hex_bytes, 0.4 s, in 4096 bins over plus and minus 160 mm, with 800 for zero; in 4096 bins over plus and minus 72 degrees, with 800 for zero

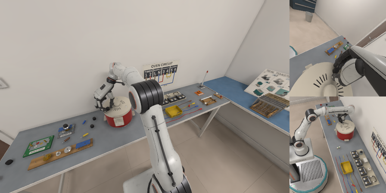R -276 506 520, 1 100 -1, -78 0 -63, 26, tips 22 42 177, 34 89 178, 9 90 178, -14 60 80, -31 59 73. Camera 682, 0 61 79, 100 0 0

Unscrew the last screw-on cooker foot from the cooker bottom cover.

8128088087FC805B81C088008008008027FD8008008008008027E484680B7E3845
